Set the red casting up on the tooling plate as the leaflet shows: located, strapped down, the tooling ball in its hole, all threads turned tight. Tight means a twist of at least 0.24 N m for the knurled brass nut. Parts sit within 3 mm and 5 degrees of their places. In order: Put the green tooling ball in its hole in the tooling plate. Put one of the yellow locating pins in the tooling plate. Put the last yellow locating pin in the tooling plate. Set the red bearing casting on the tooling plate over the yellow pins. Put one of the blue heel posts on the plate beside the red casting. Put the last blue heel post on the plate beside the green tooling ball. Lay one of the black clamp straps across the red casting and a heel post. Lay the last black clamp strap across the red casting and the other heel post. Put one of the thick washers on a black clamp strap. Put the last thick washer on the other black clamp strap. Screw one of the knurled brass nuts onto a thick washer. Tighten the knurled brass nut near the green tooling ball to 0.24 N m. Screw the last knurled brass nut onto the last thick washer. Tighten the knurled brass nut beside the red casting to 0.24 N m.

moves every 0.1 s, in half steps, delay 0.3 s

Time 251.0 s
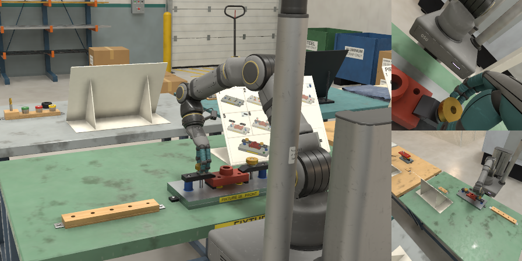C516 R505621580499600499536500407038t513514605i520564606m505565606e541548547

R500494504503458501500
hold
hold
hold
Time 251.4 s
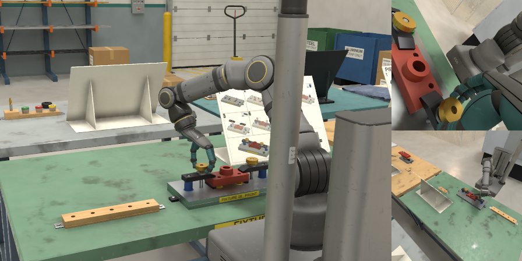C516 R506622580500600499577499436038t513514605i520564606m505565606e544551552

hold
R503500501500504500500t500503500i500496500m500496500
R503498501500508500500t500505500i500494500m500494500
R503498501500514500500i500494500m500494500
R501498502500524500500t500502500i500499500m500494500
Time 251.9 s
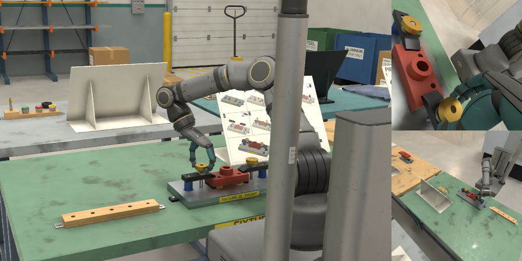C516 R505621580500600500580500439037t513514605i520564606m505565606e545552554

R501500502501562502500t501515497i499492498m500493497
R501500502501604502500t503530489i498484495m499486493
R501500502501636502500t505538483i498480493m499482491
R501498502498650501500t506539481i497479492m499481491
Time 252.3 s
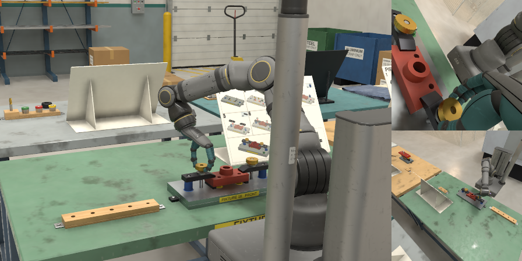C516 R505621580500600500574500432031t512517605i520561606m505560606e546552554

R501498502498656501500
R500498500498658501500t506538482i497479493m500482492
R500498500498660501500t505535484i498481493m500484493
R500498500498658501500t504532487i498482495m500485494
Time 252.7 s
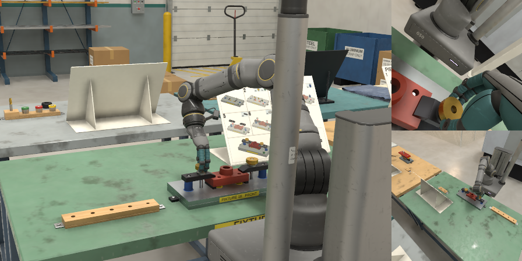C516 R505621580500600501510501400027t512519604i520559605m505559605e551550554

R502498499498658501500t504530488i498484495m499487495
R500498500501658502500t504528490i499485496
R500498500501658502500t504527491i499486496m499489496
R500498500500658500500t504526491i498487496
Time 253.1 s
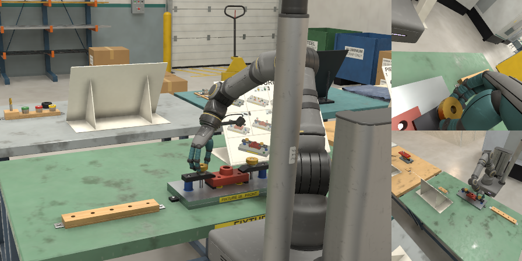C516 R505621580500600500429500430028t512519604i520559605m506559605e560542544

R502498499500654500500t504525492i498488497m500490497
R502498499500648500500t504523493i498489497m500491497
R502498499501638502500t505524493e467502386
R500496500503628501500t505524492i498488497m499489496
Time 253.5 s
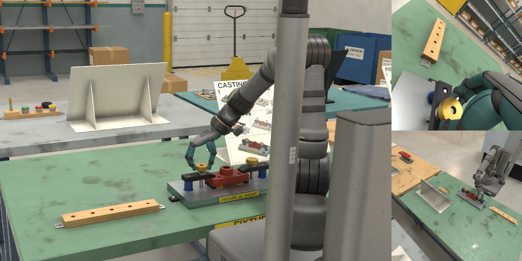C516 R505621580501600500401501511028t512518604i520559605m505558605e560534524

R500494500503622501500t505526491i498487496e390540373
R498496501502624499500t505527491i498485496m500487495e346576361
R498500501502630499500t505529489i498484495m500486494e325612368
R501500502501640497500t504529489
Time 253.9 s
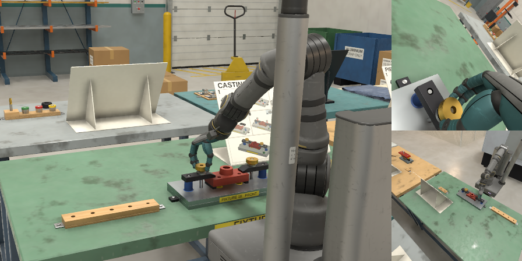C516 R505621580500600499437501577028t512519604i520560605m505559605e556533505

R501500502501648497500t504528490i498485496
R501500502501654497500
R501500502501658497500
R501500502499658498500e407592578
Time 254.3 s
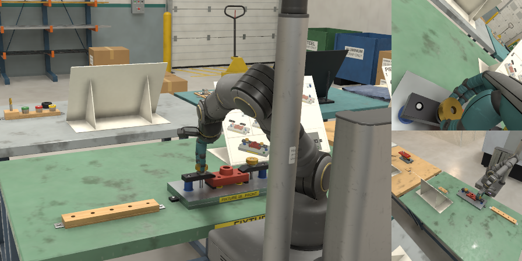C516 R505621580499600499505501600028t511519604i520560605m505559605e531547484

R500500500499660498500e435540612
R503500501499658498500t506527491i499486496m500487495e457508633
R502500499498658496500e474492644
R501500502497658499500e494478646
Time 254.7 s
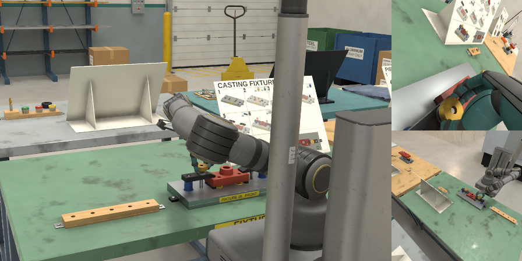C516 R505622580499600500580501560028t510519604i520559605m505559605e509571485

R501498502497658499500e512468645
R501498502498658501500e520472630
R501498502497654499500e529474609
R501498502497618499500e528478575
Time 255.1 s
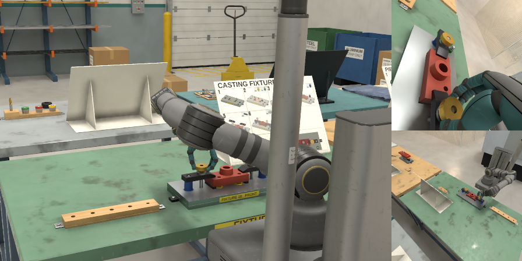C516 R505622580499600501597501476028t512519604i521559605m505559605e503572506

hold
R501498502498528501500
hold
hold
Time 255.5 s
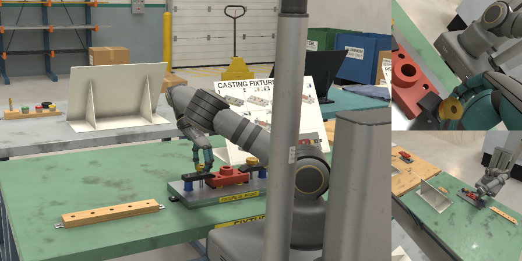C516 R505622580500600501552500414028t512519604i521559605m505559605e507567525

hold
R503498501498496501500t503517496i498491498m500492498
R503498501500492500500t500503500i500498500m500499500
R501498502500488500500t500499500i500501500m500501500
R501498502500476500500t500499500i500502500m500501500
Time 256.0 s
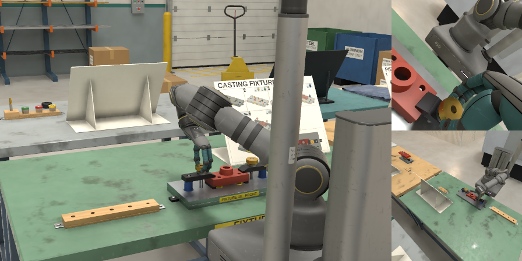C516 R505622580500600500545500411028t512519604i521560605m505559605e508566527

R501500502500438500500t500499500i500502500m500502500
R503500501500396500500t500498500i500502500m500502500
R502500499500364500500t500496500i500503500m500504500e502472419
R500498500500350500500t500497500i500502500m500504500
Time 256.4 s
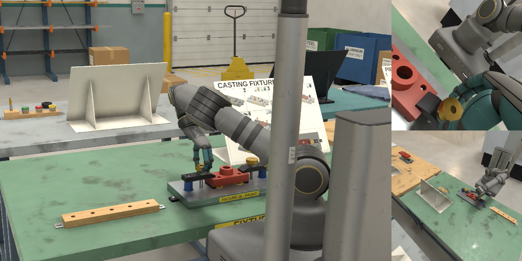C516 R505622580500600500551500414032t512517604i521562606m505561605e508566526

R500496500500344500500t501499500m500501500
R501496502499342498500e553436390
R503498501501342497500
R503498501501342497500
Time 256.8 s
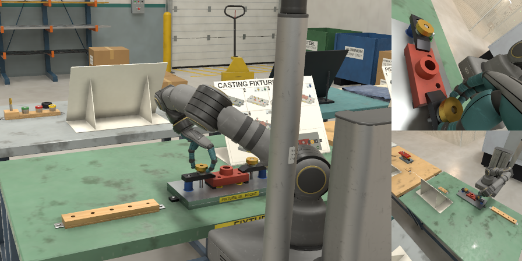C516 R505622580499600500593501462038t512514604i521565606m505565606e508563515

R500500500502342499500e619412437
R500500500502342499500
R500500500500342500500i499499500
R500504500500346500500
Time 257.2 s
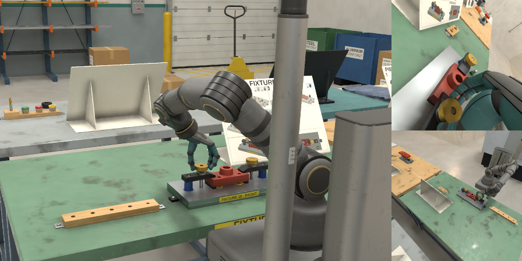C516 R505621580500600500588500548038t513514604i521565606m505564606e518552499

R501508497500364500500
R501510497500386500500e598466541
R501508497500404500500e576480542
R501502502500412500500e564486544
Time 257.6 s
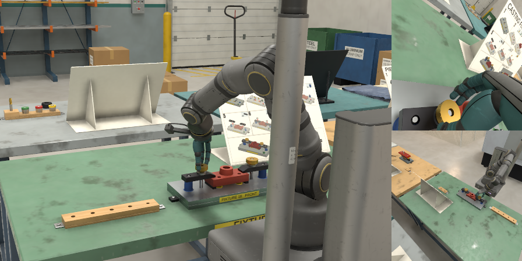C516 R505620581500600500518500598038t513514604i520564606m505564606e541538496

R503502503500418500500
R504502505501420497500
R503502503502420499500
R502502504500414500500
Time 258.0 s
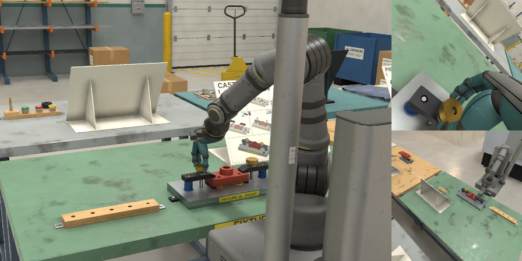C516 R505621580500600500459500591038t513514604i520564606m505564606e556533502

R501500502501398502500
R500498504501382502500
R498496505502364504500
R500496504501352502500
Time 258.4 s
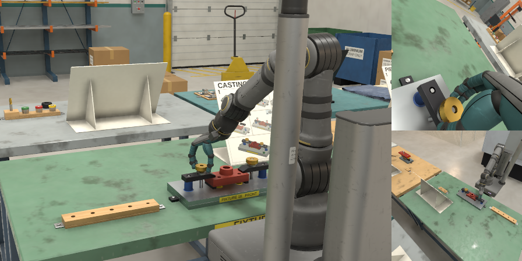C516 R506622580501600499423501564038t513514604i520564606m505564606e562532510

R502498504501346502500
R503500503498344501500
R503500501498344501500
R503502501498342501500
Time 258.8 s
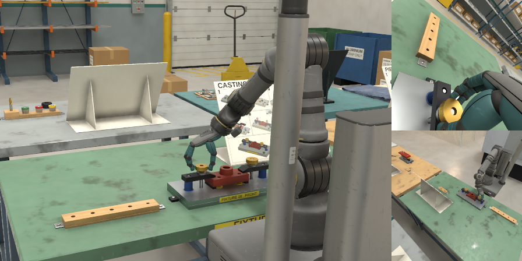C516 R505621580501600500400501498038t513514604i520564606m505564606e558534523

R503500501500342500500
R503500501499344498500
R502500504499344498500
R501500502499348498500
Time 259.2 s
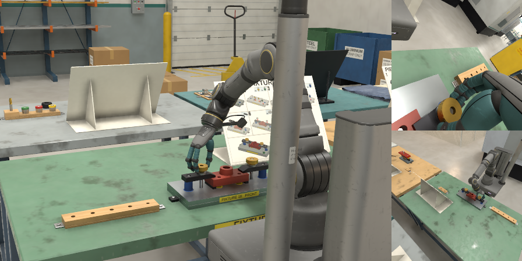C516 R505621580500600501438500421038t513514604i520564606m505564606e549540539

R501500502499366498500
R500500500499388498500e495514515
R500500500502404499500e531516537
R501498502502422499500e550520551
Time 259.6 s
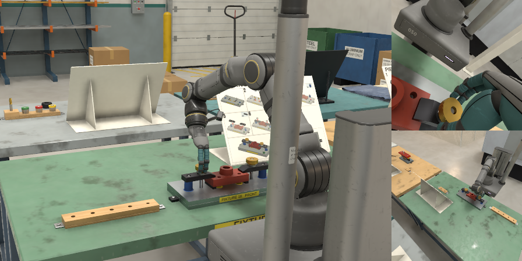C516 R506622580499600500522500402038t513514604i520564606m505564606e541548547

R500496504503450501500
hold
R499496503501492502500
R501498502
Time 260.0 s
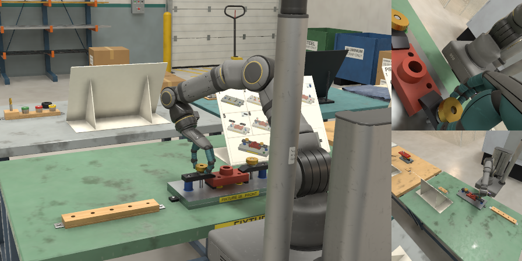C516 R506622580501600499573499431038t513514604i520564606m505564606e543551551

hold
Rt500502500i500497500m500498500
R502500499500504500500t500505500i500494500m500495500
R502500499500506500500m500494500
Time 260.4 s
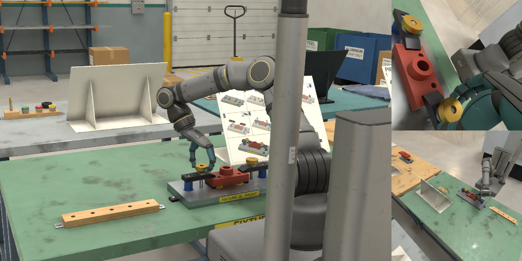C516 R505622580500600500580500440038t513514604i520564606m505564606e545552553

R500500500500512500500t500505500i500499500m500494500
R501500502500518500500t500504499i500496499m500498499
R501500502500554500500t501521495i499488497m500491496
R500500500500596500500t504535487i498481494m499483493
R500500500500632500500t505540481i497478492m499480491
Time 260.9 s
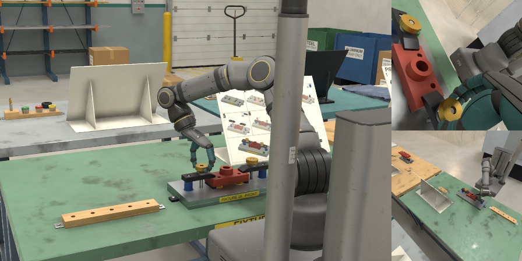C516 R505622580500600500578500437031t513516605i520560606m505560606e545552554

R500498500500650500500
R500498500500654500500t505540481i497477492m500479491
R500498500498656501500t504538482i497478492m500480491
R500498500498656501500t504536484i497480493m500482492
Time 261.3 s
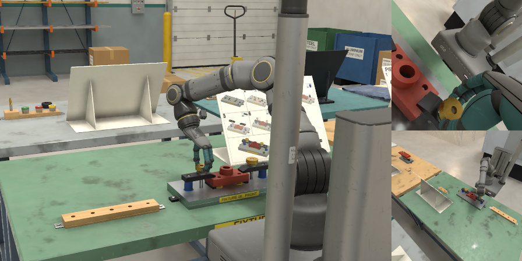C516 R506622580500600500544500410027t513519604i520559605m505559605e548552555

R500498500499658503500t503532488i497483495m499485494
R498498501500656500500t503527491i498485496m499487496
R499498503500656500500t503525492i498487497m499488496
R499498503500656500500t503522493i498488497m499489497
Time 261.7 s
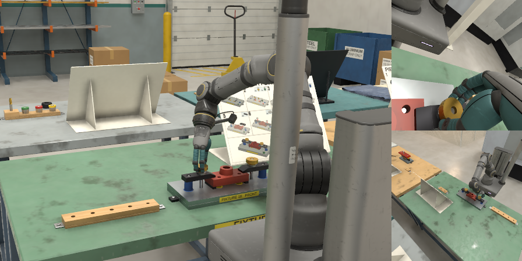C516 R506622580500600500459500409027t513519605i520558605m506559605e557545548

R501500502501656502500t503521494i498490497m499491497
R501500502501658502500t502519495i498491497m499492497
R503500501500656500500
R503498501500646500500t503522494i499490497m500491497e466500380
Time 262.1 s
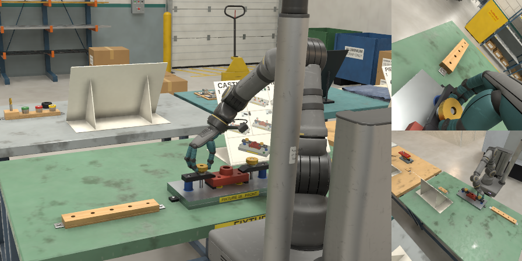C516 R505622580501600500404501474028t513517605i520558606m506559605e561535530

R501496502503632501500t504528491i498485496m500486495
R501494502503624501500t505536485i497480493m500481492e389540371
R498496501503626501500t505536484i497479493e348574362
R499498503502632499500t505535485e319618366
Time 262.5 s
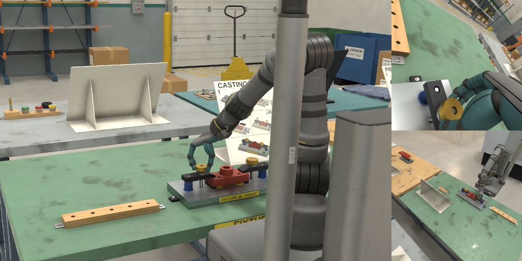C516 R505622580501600499418501558028t512518604i520559605m505560605e558532509

R501500502499644498500t504533487i498481494m499482493
R501500502499650498500t505529489i497483495m498484494
R501500502499656498500t504526491i497486496m498486495
R503502501501658497500t504523493i498487497m499488496e385630540
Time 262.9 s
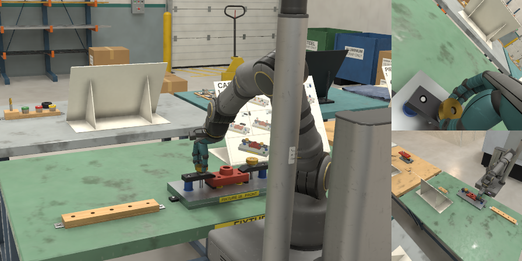C516 R505622580499600500476500597027t512519604i521558605m506560605e538541488

R502500499501658497500t503521494i499488497m500489496e412584581
R502500499499658498500t503519495m500490497e437540612
R500500500499658498500t503518495i498489497e456512632
R500500500497658499500e476492643
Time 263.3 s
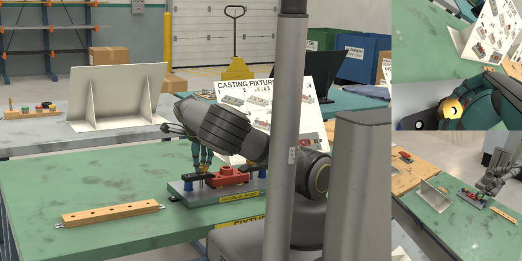C516 R505622580499600499558501582028t513519605i520559606m504560605e512568482

R500500500497656499500t502522493i498488496m500489496e496476645
R501498502498656501500t503528490i498484495m500486494e516464641
R500498500498656501500t503533487i497481494m500484493e523472625
R500498500498650501500t504537483i497480493m500482492e529474605
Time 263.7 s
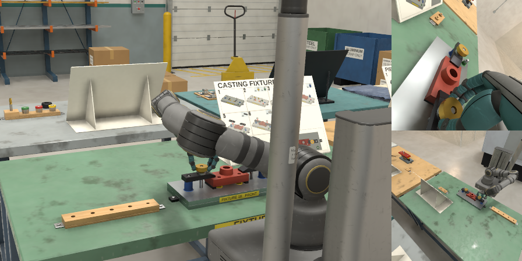C516 R505622580500600501600500506028t514518604i520559606m505559605e503573501

R498496501498612501500t504538483
R498496501498564501500t504537484m499482493e518482538
Rt503534486i497482494m499483494
Rt503531488i497484495m499485495
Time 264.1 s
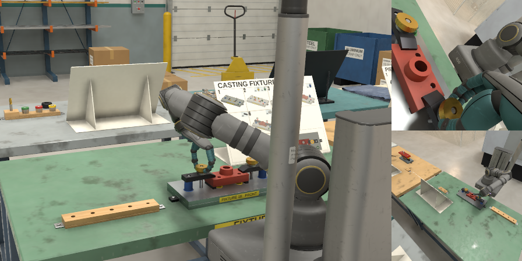C516 R506622580500600501568500427027t514519604i520558605m505559605e506569522

Rt502527491i498485496m500487496
Rt502524492i498487496m500488496
Rt501514497i499492498m500493498
R500498500501496502500t500501500i499499500m500499500
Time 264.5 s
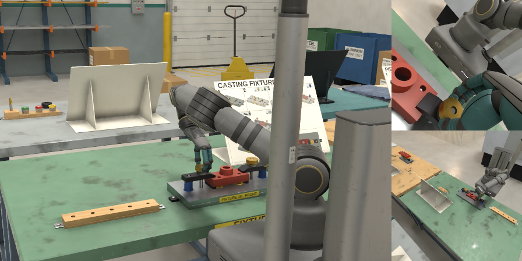C516 R506622580501600500545500411027t514519604i520558605m505559605e508567527

R501498502501490502500t500499500i500501500m500501500
R501498502500484500500t500499500m500501500
R501500502500462500500t500499500i500502500m500502500
R501500502500420500500t500498500i500502500m500502500
R501500502500382500500t499495499i499505499m500505499
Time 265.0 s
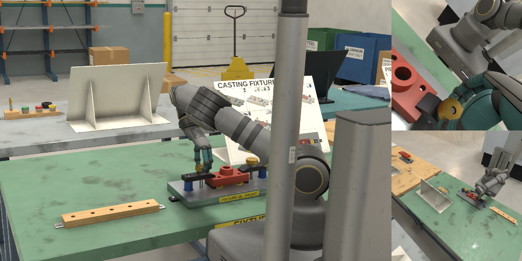C516 R505622580500600500547500412031t514517605i520560606m505560606e508566526

R500498500500356500500t499497499e507468410
R502496499500346500500t499499500i500502500m500502500
R502496499499344498500t499501500i500499500m500499500
R503498501501342497500e559432393
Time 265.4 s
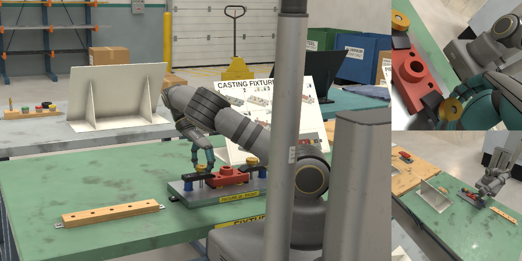C516 R505622580499600500575501434036t514514605i520563606m505563606e507566521

R501498502501342497500t499501500i500499500
R501498502502342499500
R500500500502342499500
R502500499502342499500
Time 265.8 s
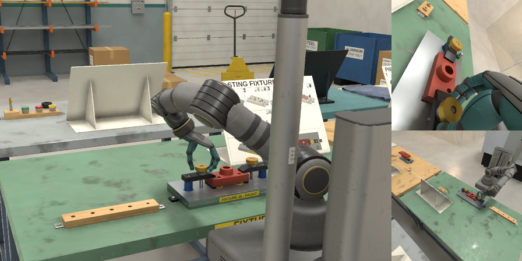C516 R505622580499600500599501514039t513513604i520564605m505565605e512558504

R502502499500342500500
R502504499500352500500
R501508497499374498500
R501508497499394498500e595470549
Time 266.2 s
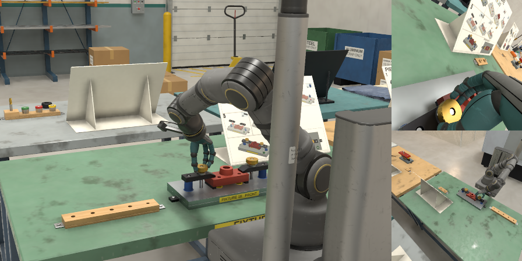C516 R505621581500600500552500586038t513514604i520564605m505564605e530544493

R500506500500406500500e577480548
R503504501500414500500
R504502505502420499500
R504504505502424499500
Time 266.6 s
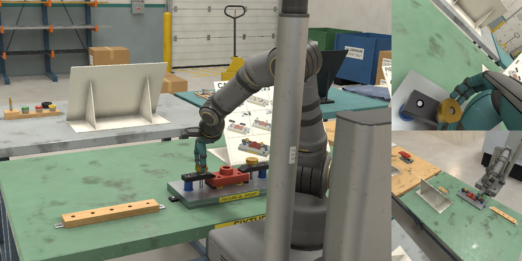C516 R505621580500600500478500598038t512514604i520564605m505564605e551534500

R502502504500424500500
R502500504500412500500
R499498503501394502500
R498496505501376502500
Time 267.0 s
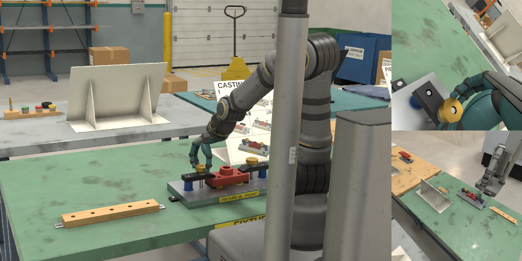C516 R505622580500600500436501577038t512514604i520564605m505564605e561532507

R498496505502362504500
R500498504501352502500
R503500501499346503500e458534611
R503500501498344501500
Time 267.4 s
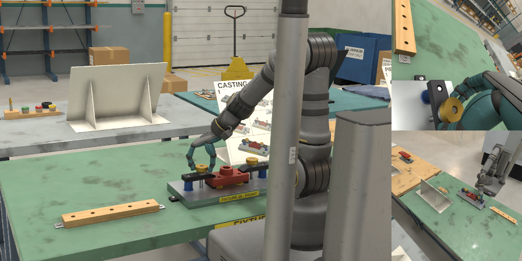C516 R505622580501600499405501532038t512514604i520564605m505564605e561532516

R503500501498342501500
R503500503498342501500t500501500
R503500503500344500500
R503500503499344498500
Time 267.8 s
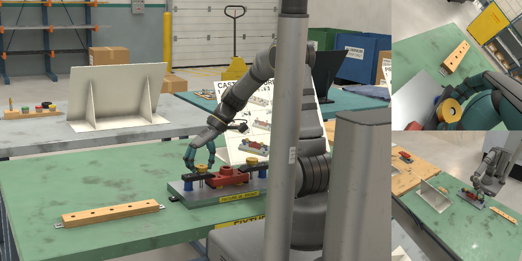C516 R505622580500600501413501451038t512514604i520564605m505564605e553537533

R503500501499344498500
R501500502501352497500
R501498502502374499500
R501500502499394498500e492512512
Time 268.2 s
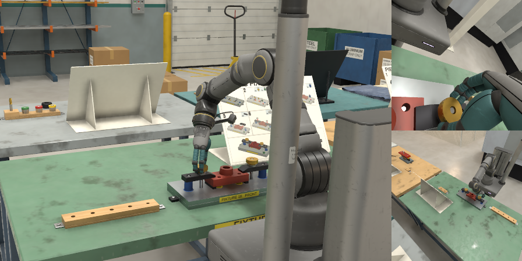C516 R505622580499600500483500401037t513514604i520564605m505564605e546545546

R500500500499408498500e526518535
R501498502502430499500e540520544
R500496504503458501500
hold
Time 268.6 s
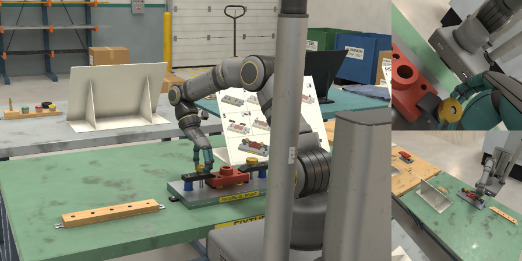C516 R505622580499600500555500417037t513515604i520564605m505564605e540549548

hold
hold
hold
R502498499500504500500t500503500i500497500m500497500
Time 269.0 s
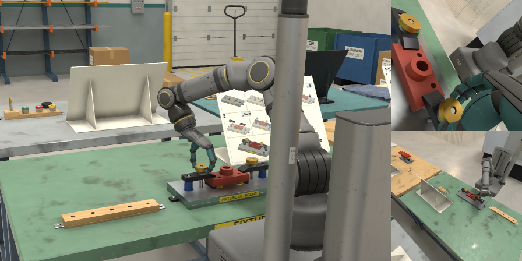C516 R505622580500600500578500438037t513515604i520564605m505564605e545552553

R500498500500508500500t500504500i500495500m500495500
R501500502500512500500t500504500i500495500m500495500
R501500502500524500500t500499500i500495500m500495500
R501500502500562500500t501514497i499493499m500493498
R501500502501604502500t503529490i498486496m499486494
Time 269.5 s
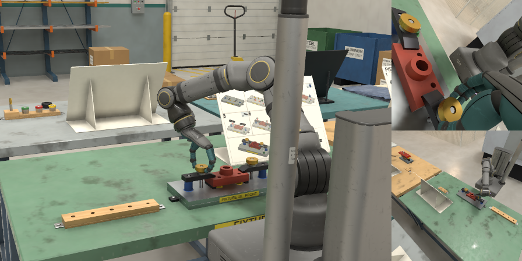C516 R505622580500600500577500437033t513516604i520562605m505562605e545552553

R501500502501636502500t505541481i497481493m499481491
R500500500500650500500t505538482
R500498500498656501500t506539482i497479493m500480492
R500498500498656501500
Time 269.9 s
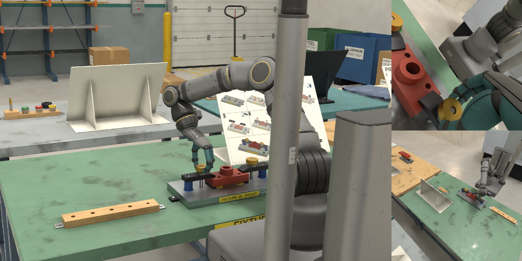C516 R505622580500600500557500418028t512519604i520559605m505560605e547552554

R500498500498658501500t505538482i498480493m500481492
R500498500498656501500t505535485i498482494m499483493
R500498500500656500500t504531488i497485496m499486495
R500498500500656500500t504528490i497487496m499487495
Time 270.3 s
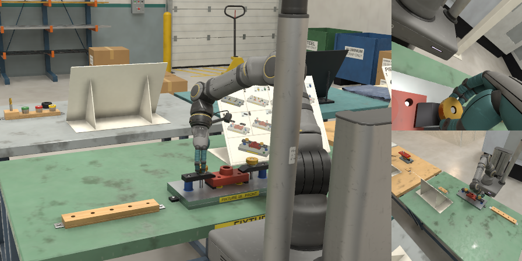C516 R505622580500600501475501403027t512519604i520559605m505559605e556546550

R500500500500656500500t504526492i497488497m500489496
R501500502501656502500t504524492i498489497
R501500502500654500500t504523493m500490496
R503500501500650500500t503522494i498490498m500491497
